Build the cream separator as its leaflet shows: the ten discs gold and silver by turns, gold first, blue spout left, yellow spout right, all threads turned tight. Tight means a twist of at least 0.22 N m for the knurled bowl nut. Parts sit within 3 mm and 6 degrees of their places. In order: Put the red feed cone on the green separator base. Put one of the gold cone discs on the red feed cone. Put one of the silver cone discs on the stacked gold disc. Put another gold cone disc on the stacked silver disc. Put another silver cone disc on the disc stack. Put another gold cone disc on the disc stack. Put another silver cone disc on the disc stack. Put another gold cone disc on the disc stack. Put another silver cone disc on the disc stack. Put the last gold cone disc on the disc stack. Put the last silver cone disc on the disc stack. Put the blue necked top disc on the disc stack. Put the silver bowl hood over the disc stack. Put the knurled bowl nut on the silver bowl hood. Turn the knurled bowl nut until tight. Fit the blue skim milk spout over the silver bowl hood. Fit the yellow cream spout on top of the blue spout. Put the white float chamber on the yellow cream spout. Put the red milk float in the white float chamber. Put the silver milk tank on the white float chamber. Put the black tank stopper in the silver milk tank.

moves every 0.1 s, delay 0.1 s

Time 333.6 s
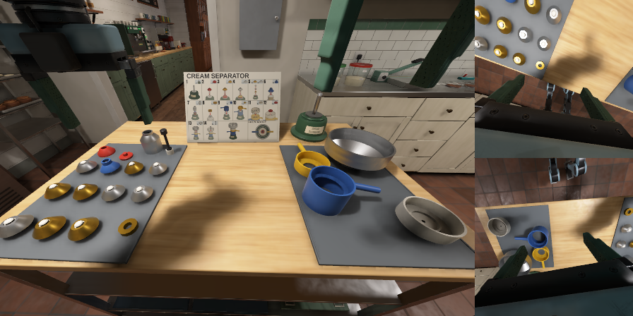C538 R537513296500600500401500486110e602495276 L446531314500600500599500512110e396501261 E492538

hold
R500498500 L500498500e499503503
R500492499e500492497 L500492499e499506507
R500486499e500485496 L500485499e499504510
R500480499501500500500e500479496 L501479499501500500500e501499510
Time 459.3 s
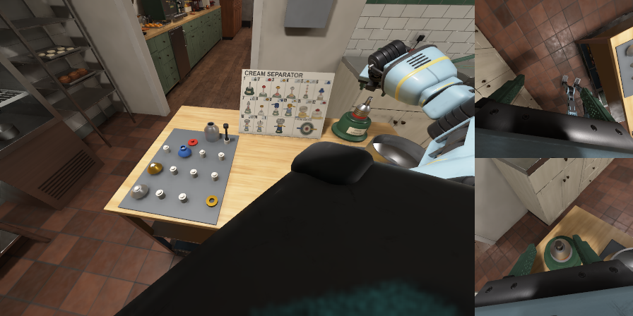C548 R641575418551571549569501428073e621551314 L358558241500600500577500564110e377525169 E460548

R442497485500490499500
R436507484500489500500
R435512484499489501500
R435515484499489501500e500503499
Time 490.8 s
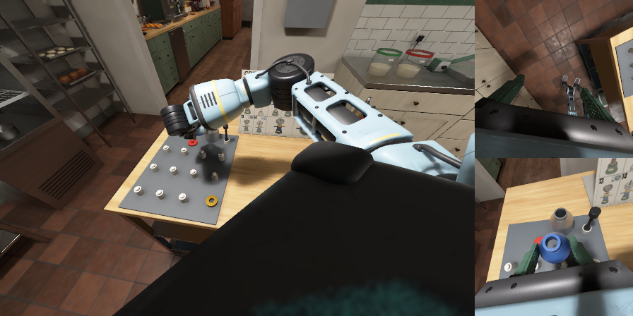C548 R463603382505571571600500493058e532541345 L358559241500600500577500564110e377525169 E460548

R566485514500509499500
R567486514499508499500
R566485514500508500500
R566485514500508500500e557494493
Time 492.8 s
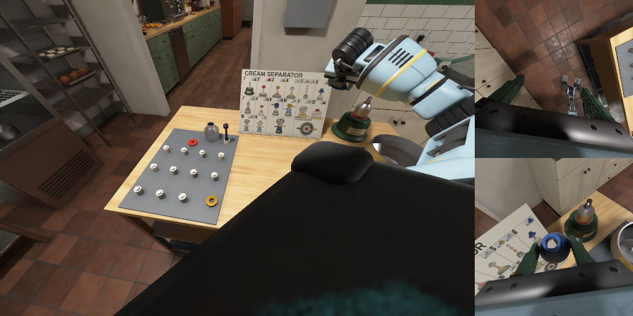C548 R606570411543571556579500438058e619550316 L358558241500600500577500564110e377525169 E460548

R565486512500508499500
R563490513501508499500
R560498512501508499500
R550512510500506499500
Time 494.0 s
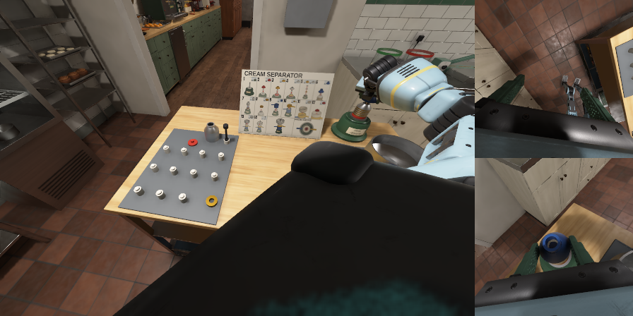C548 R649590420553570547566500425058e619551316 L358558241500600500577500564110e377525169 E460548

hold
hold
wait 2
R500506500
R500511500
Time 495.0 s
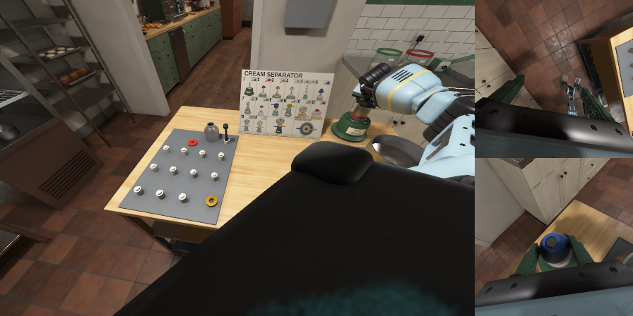C548 R649595420553571547566500425058e619551317 L358558241500600500577500564110e377525169 E460548

R500503500
hold
hold
R500500500500500500514
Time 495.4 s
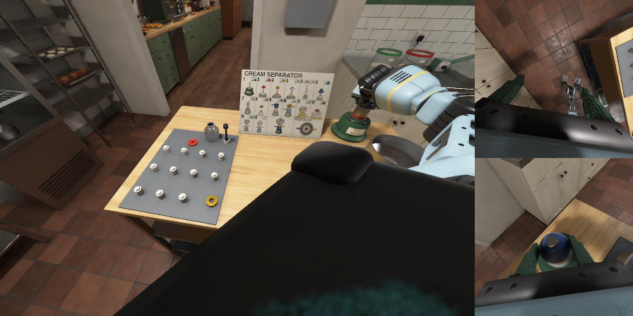C548 R648596420553570547566500425058e619551317 L358558241500600500577500564110e377525169 E460548

hold
hold
hold
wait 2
R500485500
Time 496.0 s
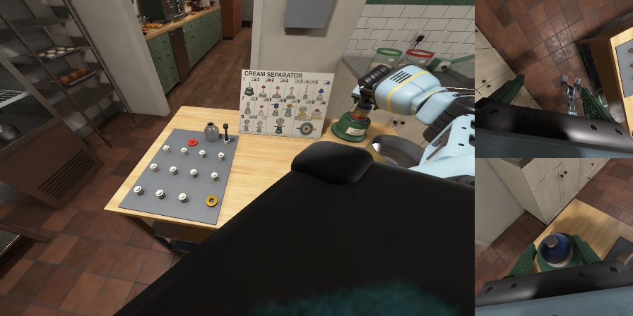C548 R648596420553570547566500425072e619551317 L358558241500600500577500564110e377525169 E460548

R500470500
R498457500
R497450500
R494448500
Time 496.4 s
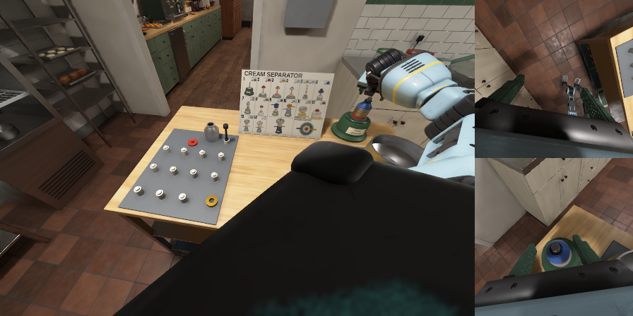C548 R648582420553571547566500425072e619550316 L358558241500600500577500564110e377525169 E460548

R490449500499500500500
R482451500499499500500
R474456499500498500518
R465470498500497500500
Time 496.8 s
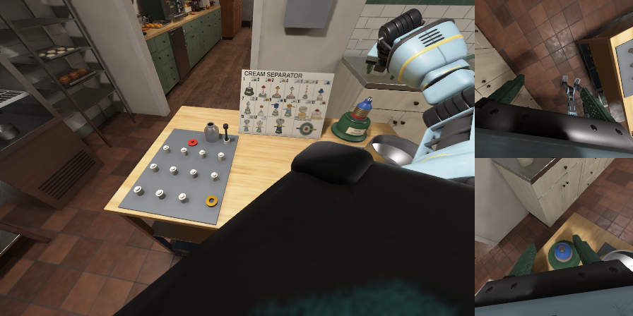C548 R642560419552571548568500426072e617546319 L358558241500600500577500564110e377525169 E460548

R456485498500497500500
R447502498500496500500
R439514497500495500500
R437520496499495501500
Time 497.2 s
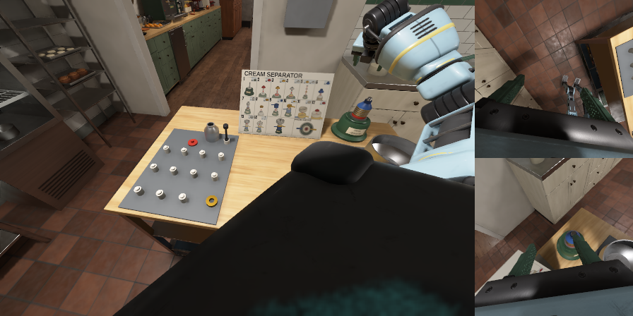C548 R621556418549571551572500430078e615545321 L358558241500600500577500564110e377525169 E460548

R436520496499495501500
R436520496499494501500
R437521496499494501500
R437520496499495501500e484492515
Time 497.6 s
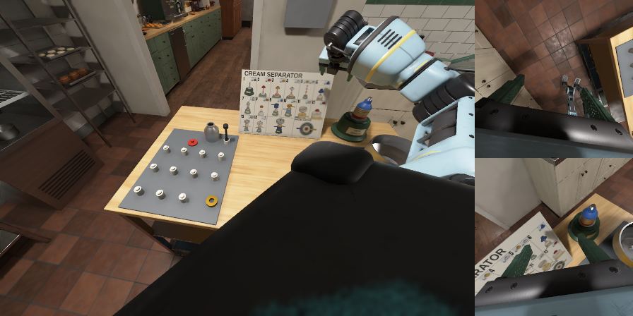C548 R594564416544572554577500436090e613544324 L358558241500600500577500564110e377525169 E460548

R437520496499495501500
R437520496500494501500
R436522496499494501500e473489520
R436519496499494501500e469484520
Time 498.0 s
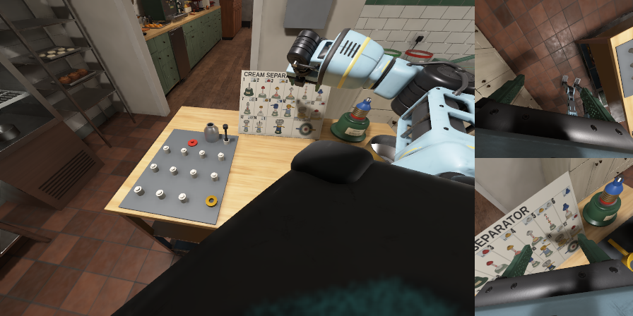C548 R566574415540572557582500443090e604542331 L357559241500600500577500564110e377525170 E460548

R437516496500495501500
R438519495500495500500
R437519496499494501500
R437520496499494501500
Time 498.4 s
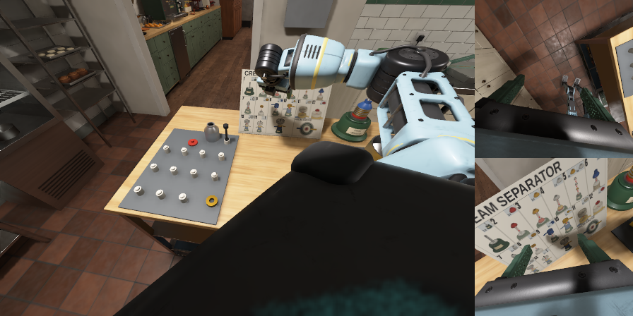C548 R539581412535573559586500449090e589536340 L358558241500600500577500564110e377525169 E460548

R436519496499495501500
R437519495500495500500e449501512
R436519495500494500500e448501508
R437519496500494500500e447505505
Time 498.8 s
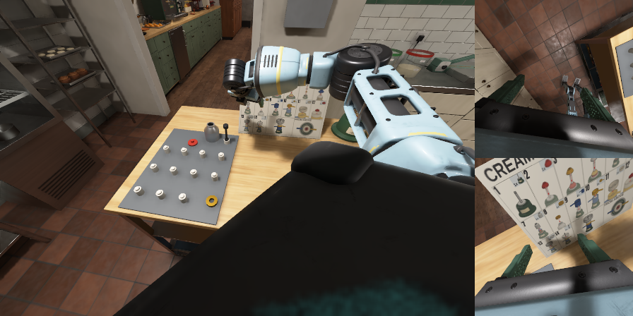C548 R511589410530573561590500456090e568536346 L358558241500600500577500564110e377525169 E460548

R437520496499494501500e446509502
R438521495499494501500e446511498
R439520496500494501500
R448522496500495500500
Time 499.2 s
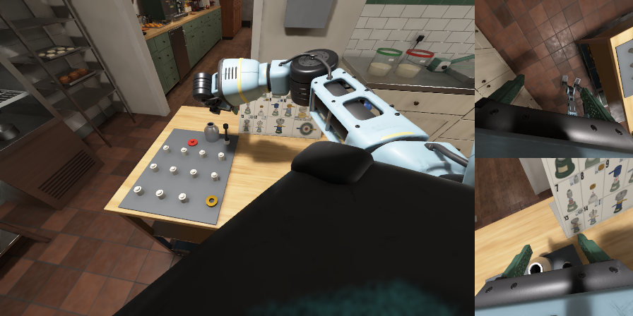C548 R484598408524574562593500464090e544540347 L358558241500600500577500564110e377525169 E460548

R459524497500496500500
R476522499
R491520500
R499514500
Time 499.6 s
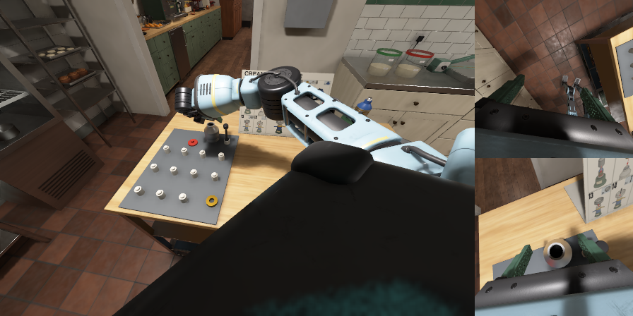C548 R469608407522574563595500468090e526547344 L358559241500600500577500564110e377525169 E460548

R500508500
R500503500
hold
hold
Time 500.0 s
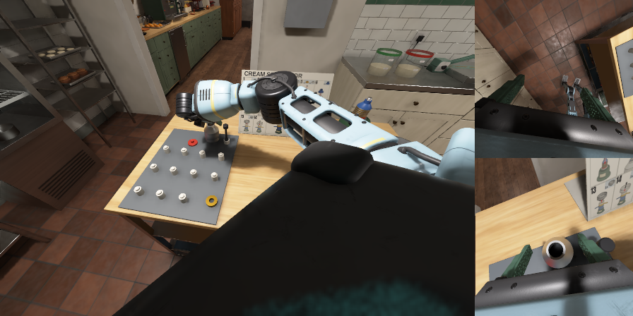C548 R468612407521574563595500468090e525549343 L358559241500600500577500564110e377525169 E460548

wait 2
R500509500
R500520500
R500526500
R500525501
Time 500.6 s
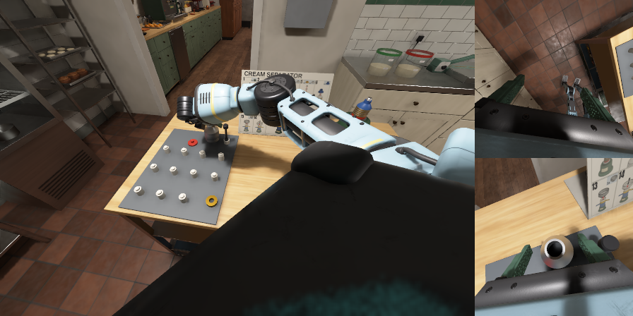C548 R469616407521574563595500468090e524552343 L358559241500600500577500564110e377525170 E460548

R500523500
R500520500
R500513500
R500507499500500500474
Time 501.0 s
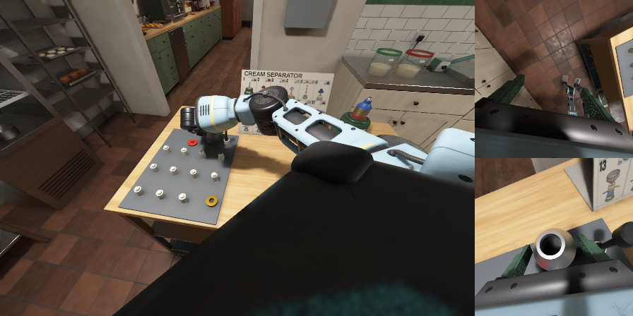C548 R469627407522574563595500468090e522559341 L358559241500600500577500564110e377525169 E460548

R500502500
hold
hold
hold
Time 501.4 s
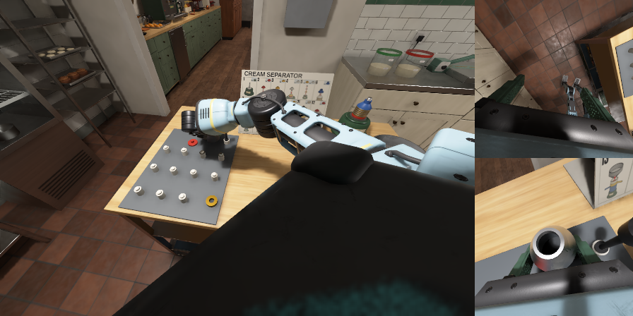C548 R469628407522574563595500468071e522559341 L358559241500600500577500564110e377525169 E460548

hold
hold
R500500500500499500490
hold
R500500500500500500500
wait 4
R500485500
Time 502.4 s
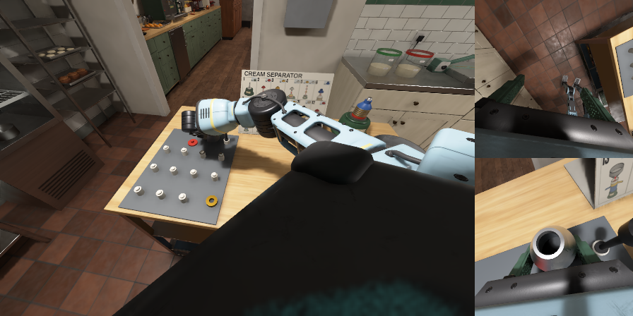C548 R469628407521574563595500468071e522559341 L358559241500600500577500564110e377525169 E460548

R500468500
R500454500
R502449500
R503446501500501500500
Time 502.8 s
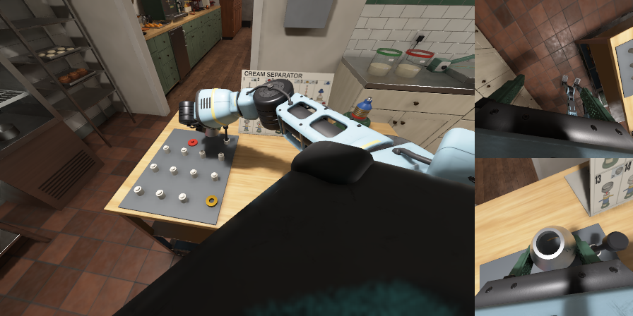C548 R469616407521574564595500468071e525552343 L358559241500600500577500564110e377525169 E460548

R505445501e511467503
R508446501
R510446501500501500500
R515448501499502500500
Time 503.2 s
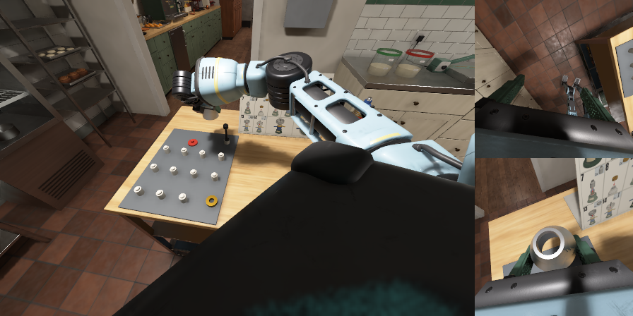C548 R471592408521574564595501468071e530539344 L358559241500600500577500564110e377525169 E460548

R520449502500502500500
R530455503500503499500
R539462503500504499500
R550475504500505500500
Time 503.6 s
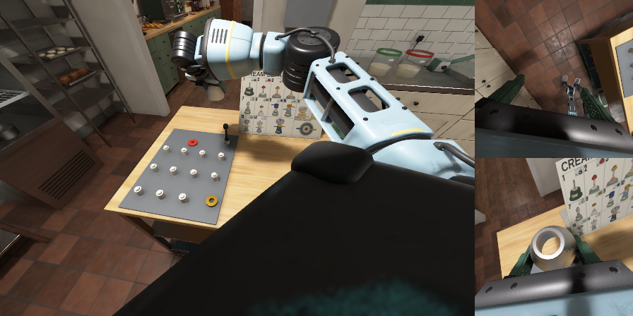C548 R482568408524574563593500464071e543527345 L358559241500600500577500564110e377525169 E460548

R560487505500505500500
R566494505500505500500
R567495505500506500500e555500495
R567495505499506500500
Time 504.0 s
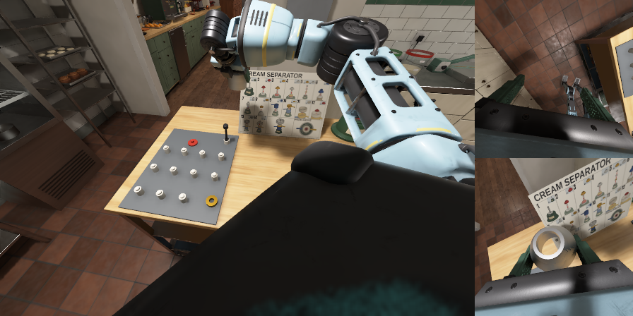C548 R505563410527574561591500459071e561526345 L358559241500600500577500564110e377525169 E460548

R567495504499506500500
R567495504500506500500
R568496505500506499500
R568496505500506499500
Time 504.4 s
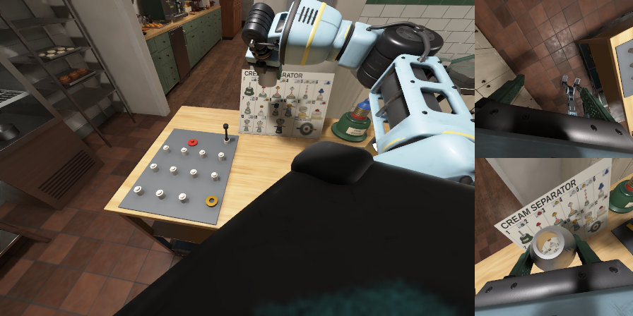C548 R534561412532574558587501451071e583529341 L358558241500600500577500564110e377525169 E460548

R567495505500506500500
R567495505500506500500
R568496505500506500500
R568496505500506499500
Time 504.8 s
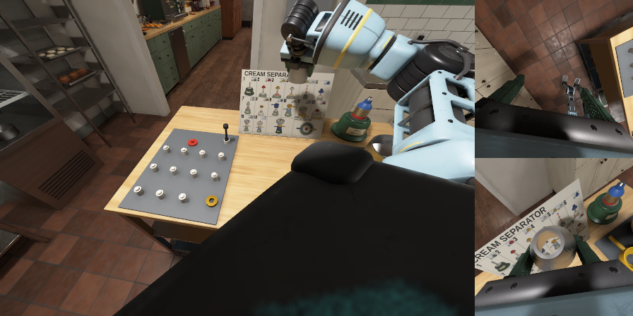C548 R564559414537575555583500444071e599535334 L358558241500600500577500564110e377525169 E460548

R567495504500506499500
R567495504500506500500
R567496504500506500500
R568495505501506499500
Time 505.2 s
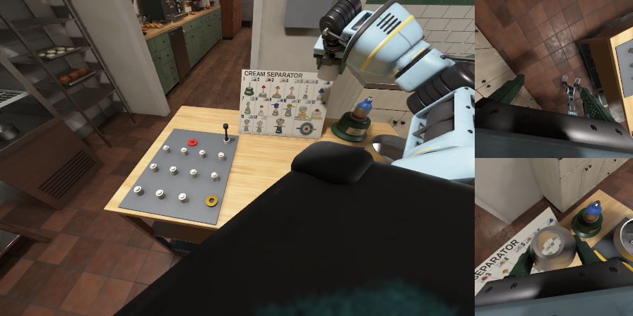C548 R593557416542575551577500437071e610541326 L358558241500600500577500564110e377525169 E460548

R567495505501506499500
R567496505500505499500
R566498504500505499500
R561508504500505499500
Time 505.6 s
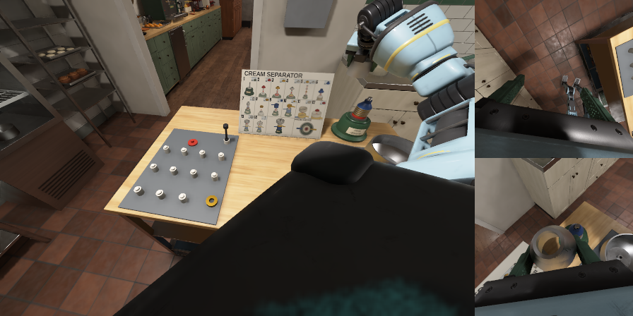C548 R623555419546575548572500431071e614543322 L358558241500600500577500564110e377525169 E460548

R554519504501505499500
R540531503501504499500
R525540502
R513545501500501500500
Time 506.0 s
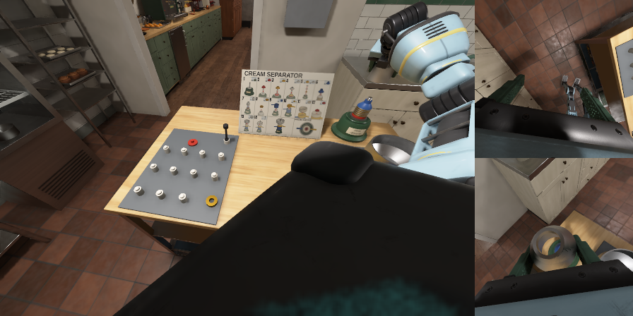C548 R646563420550575544567500426071e615544321 L358558241500600500577500564110e377525169 E460548

R505546500e505511495 Le499500500
R501540500e503509496
R499530500e501506497
R499518500
